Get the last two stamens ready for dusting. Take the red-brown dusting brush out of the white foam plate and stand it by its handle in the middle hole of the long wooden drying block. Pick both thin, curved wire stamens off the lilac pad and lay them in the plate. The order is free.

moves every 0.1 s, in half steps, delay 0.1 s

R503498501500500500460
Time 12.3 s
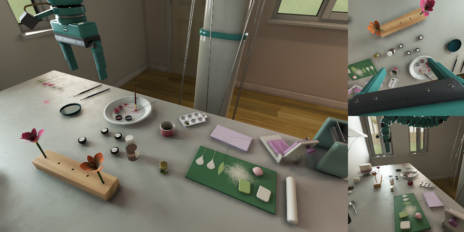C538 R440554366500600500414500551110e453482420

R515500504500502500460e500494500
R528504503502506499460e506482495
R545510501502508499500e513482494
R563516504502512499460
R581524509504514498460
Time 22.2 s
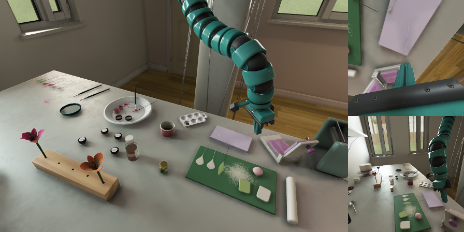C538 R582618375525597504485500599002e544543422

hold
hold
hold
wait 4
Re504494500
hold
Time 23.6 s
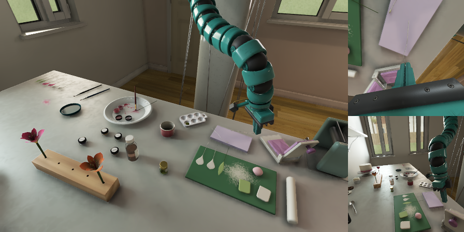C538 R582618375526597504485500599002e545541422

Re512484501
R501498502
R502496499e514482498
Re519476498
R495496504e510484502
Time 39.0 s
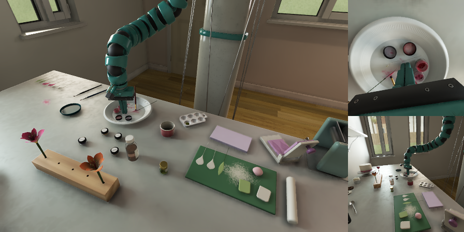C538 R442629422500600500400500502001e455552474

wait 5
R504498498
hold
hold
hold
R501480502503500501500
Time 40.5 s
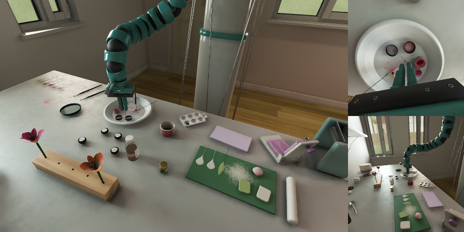C538 R442624422500600502400500502007e455551474

Re517528494
Re521526493
R502498499e522524490
Re524522489
Re525520488
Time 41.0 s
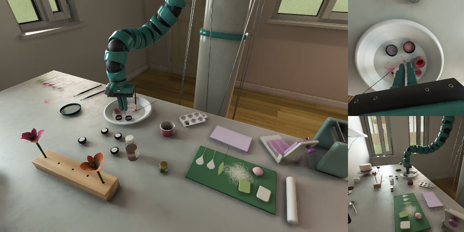C538 R442624422500600502400500502007e460559472

Re527516487
Re528516485
Re528514485
Re529512482
Re529508482
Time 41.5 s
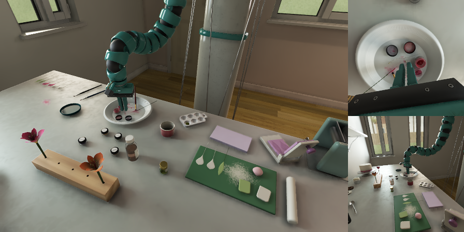C538 R442624422500600502400500502007e467563469

Re528506480
Re528504480
Re529502478
Re529498478
Re527496477
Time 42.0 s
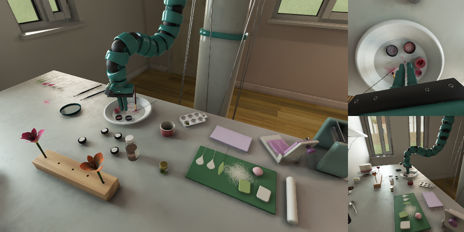C538 R442624421500600502400500502007e475565464

Re527494477
Re525492477
Re524490476
Re524488476
Re522484476
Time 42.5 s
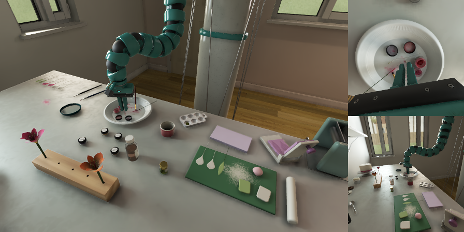C538 R442624422500600502400500502007e482563457

Re519482478
Re517480479
Re514478478
Re512476479
Re511474482
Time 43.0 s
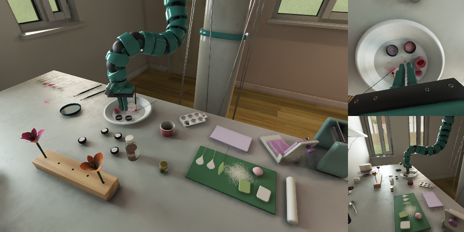C538 R442625422500600502400500502007e488558452

R503480503503498501529e510470480
R503448507507498501500e512458474
R508436516515496500500e510454469
R514448526527494501500e507462468
R520468537536494501500e507476472
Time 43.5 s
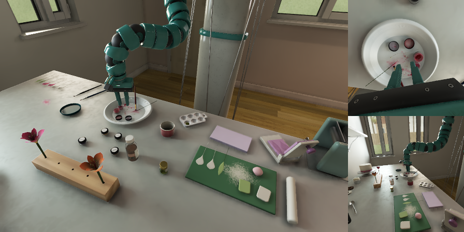C538 R443616423500600507400500500035e491548445

R520484544538492500500e508488479
R522494547538492500500e510496484
R523496545537492503500e514498487
R519496542537492503500e509504487
R518496538535492504500e505512491
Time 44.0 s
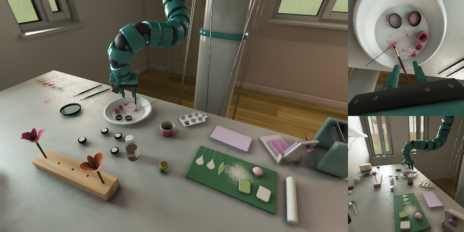C538 R448612434497592539400499493036e495545440

R514498535532494503500e500512491
R514498531528494503500e497502495
R512498525523496502500
R510496517516496501500
R505496511510498502500
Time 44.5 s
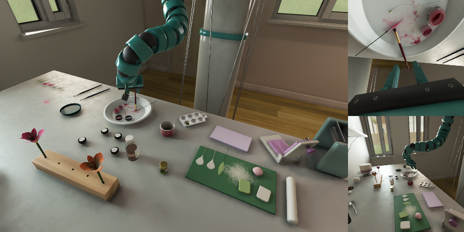C538 R451612443491578562401500486036e496547438

Re488488499
hold
hold
hold
hold
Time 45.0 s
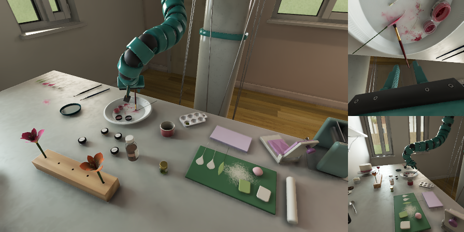C538 R452611444490575566401500486036e495545438

hold
R503500503
hold
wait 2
R501508513502500499496
R498518525504498500500
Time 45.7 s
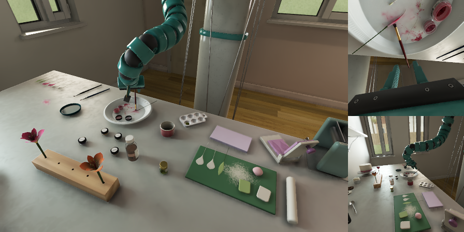C538 R452612445490575566401500486036e495545438

R497526537507498501500
R497530541507500501500
R496530535505500502496
R497528526
R498522519500498500496
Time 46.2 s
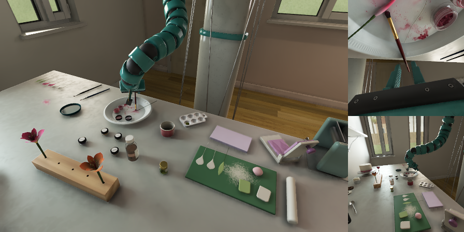C538 R450620454489571570401500485028e495552442

R500516513
R503508505498500501496
hold
hold
R503498501500500500496
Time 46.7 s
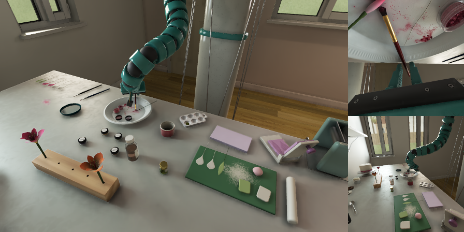C538 R450623456489571569401500484020e495555444

hold
R503498501500500500496
hold
R502498499500500500497
hold
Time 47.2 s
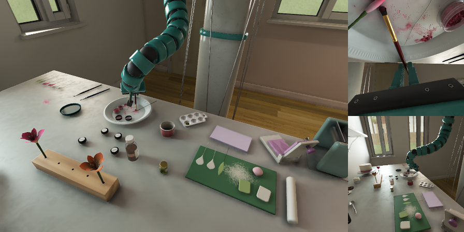C538 R450623456489571569401500484008e495554444

R501498502501500502497
hold
R503496501500500500500
R502484499495500498500
R502468499488500499500
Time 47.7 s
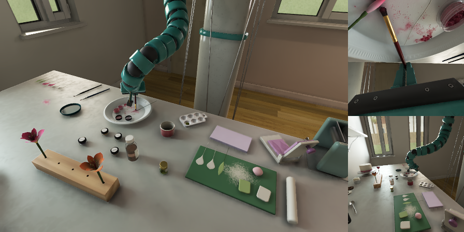C538 R450622456489571569401500484005e495554444

R503450501484500499500
R503440503483500497500
R503446501486500498500e526474499
R500458500488500499500e516486501
R499474498e506492499
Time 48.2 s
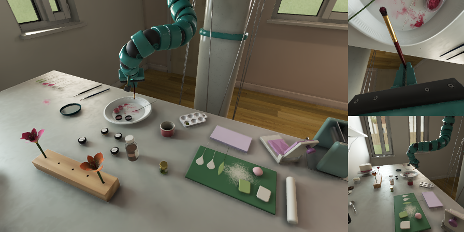C538 R450610456491581558401500485005e503547444

hold
hold
hold
hold
R500496487494502501500
R496490469489504501500
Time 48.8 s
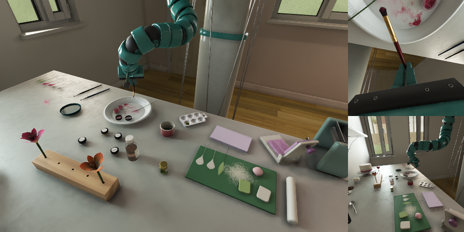C538 R450608456491582557401500485005e504546444

R492486451482506499500e479488488
R490482436478508499500e475482485
R487478420473512499500e469472481
R484474408469512499500e463474482
R484474404467512500500
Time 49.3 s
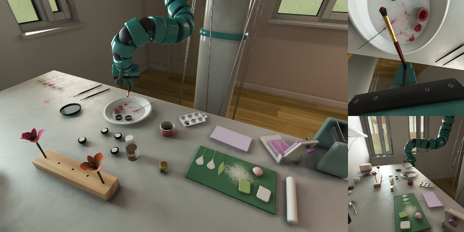C538 R447604441495590543400499492005e499541440

R485474401464514499500
R484474399464514499500
R482476400464514499500
R483480402465512501500
R482480400466512503500
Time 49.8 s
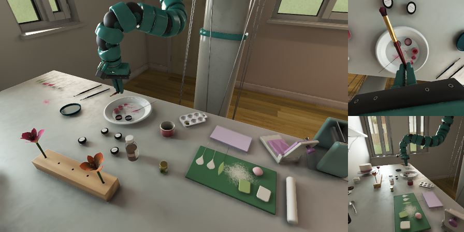C538 R442598415500599514400499504005e488533436

R482482400465514505500
R480484401463514506500
R481486403463512506500
R480488404464512508500
R481490407466514507500
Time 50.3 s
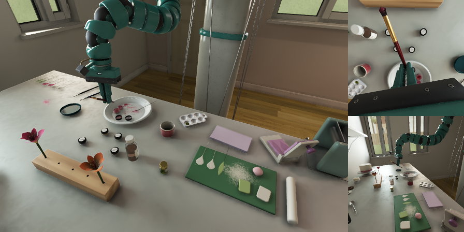C538 R437593388496599483401499516005e481531436

R482490409466514507500
R479486413464514508500
R479484417464512508500e489530496
R477480412468512508500e473520490
R471478405474510510500e454500486
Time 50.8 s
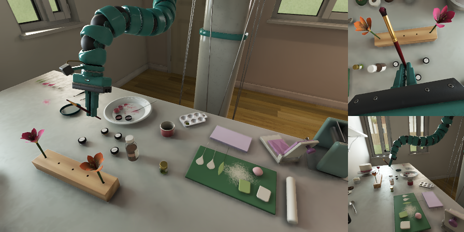C538 R431591364487589456404500528005e476534435

R470480406477508508500e438488476
R468476407479508507500e442484465
R469472415481508507500e449474462
R473472429483506506500e455466464
R478478448486504504500
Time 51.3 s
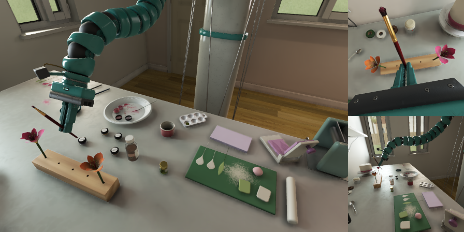C538 R422585340477578442407500537005e461530428

R485484463491504504500
R495490480495502503500
hold
R503498501
hold
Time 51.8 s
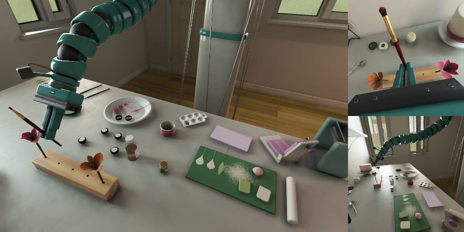C538 R418582331473573437408500539005e456525423

hold
R503506501e497506497
R503522501e497520497
R504538500e497534497
R504548500e497542497
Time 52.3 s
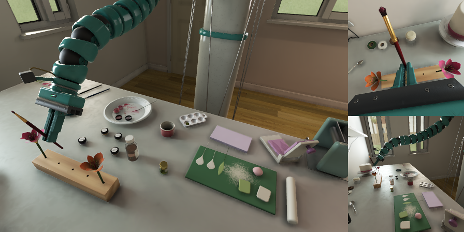C538 R418586331473573437408500539005e456527423

R503552501e497546497
R503546501e497542497
R503540501e497538499
R503538501e497538499
R503538501e497540499
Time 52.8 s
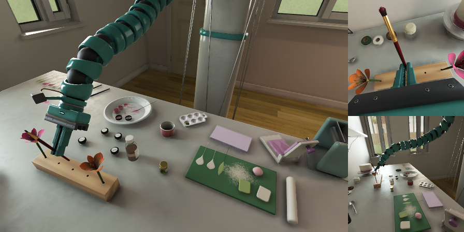C538 R418599331473573437408500539005e456539422

R503530501e500540500
R503516501e500524500
Re497504499
hold
hold
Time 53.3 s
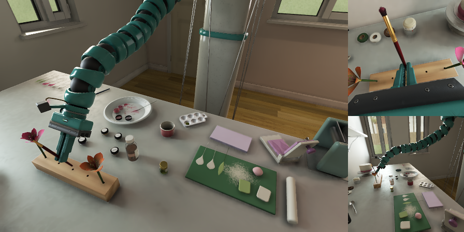C538 R418604331473573437408500539005e456547423

hold
R504504500
R504510500
R504510500
R504506498
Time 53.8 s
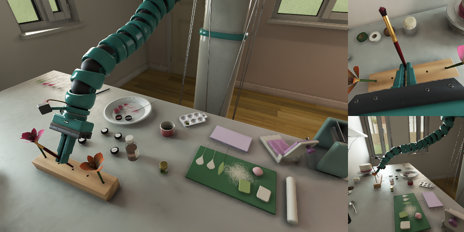C538 R419606331473573437408500539005e456547422

R501502497
R499502498
R500502500
R502502499
R501502497
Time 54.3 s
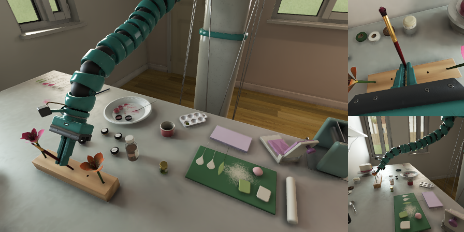C538 R418607330473573437408500539005e455546421

R501502497498500501500
R503498501491500504500
R505498506484500508500
R508500512476500511500
R509498514473500513500
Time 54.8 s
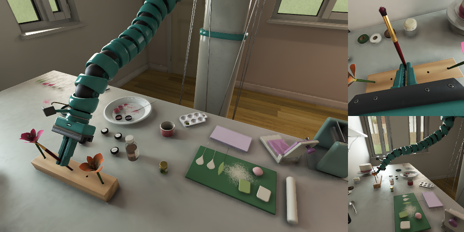C538 R418607330471567432408500539005e457551424

R508500516473500513500
R507500515475500512500
R505498511484500508500
hold
hold
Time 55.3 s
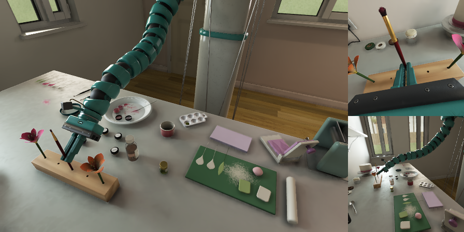C538 R420608333466550420408500539005e466566434

hold
R503510501
R503520501
R503524501
R503522501
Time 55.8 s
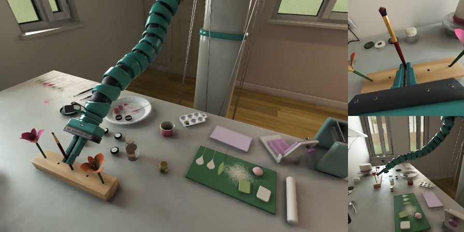C538 R420611333466550420408500539005e466567434

R503520501
R503514501500500500519
R503504501
hold
hold
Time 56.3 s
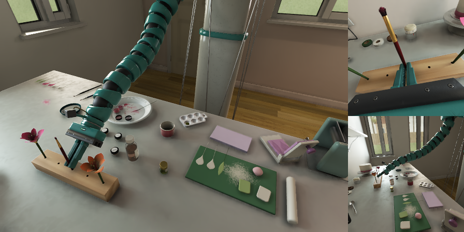C538 R420615333466549420408500539005e464568434

hold
hold
hold
R501498502
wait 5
R502496499
hold
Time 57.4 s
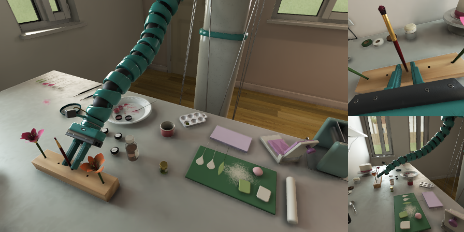C538 R420615333466550420408500539024e464568434

hold
hold
R507490510505500497500
R513482523509500496500
R520476535513500494500
R522470543517500494500
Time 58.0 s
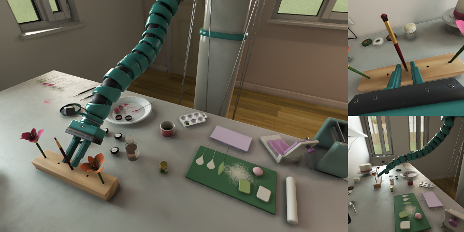C538 R421613335467553422408500539024e467568435

R522466547521500493500
R525468548520500491500
R519474542518500492500
R519480531515500495500
R510488517
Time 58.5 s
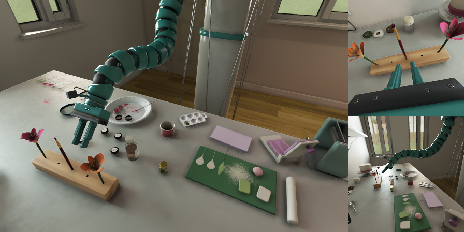C538 R425605347471567431408501539024e478565436

hold
hold
R502496499500500500500
hold
hold
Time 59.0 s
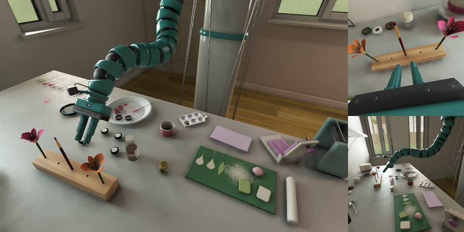C538 R426604349472569434408500539024e480563435

hold
hold
hold
hold
hold
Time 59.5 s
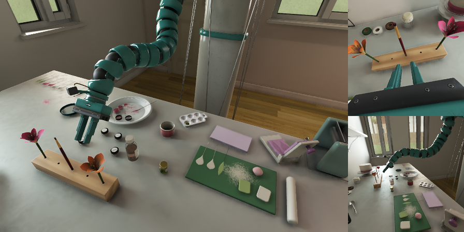C538 R426604349472569434408500539024e480563435

hold
hold
hold
hold
hold
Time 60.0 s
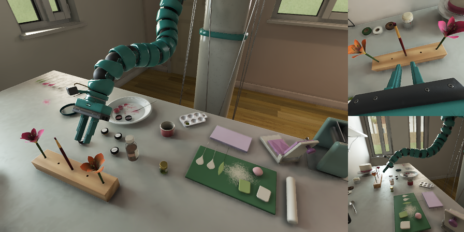C538 R426604349472569434408500539024e480563435

done
